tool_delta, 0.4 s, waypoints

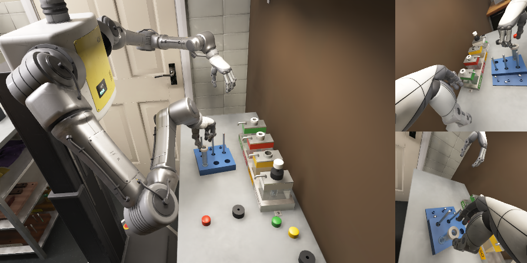R -17 605 799, 1 100 0, 62 -1 79, 42, tips 14 21 134, 26 80 135, 7 80 135, -10 43 72. L 80 516 1116, 0 100 0, -73 0 69, 70, tips 12 -8 134, 25 -94 136, 7 -94 136, -12 -94 132. Base. Camera 1615, -4 57 82, 100 7 0

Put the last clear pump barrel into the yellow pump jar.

R501499516501500500501t500500500i500499500m500498500r500500500 L499500501500500500501t500500500i500500500m500500500r500500500 B500500500
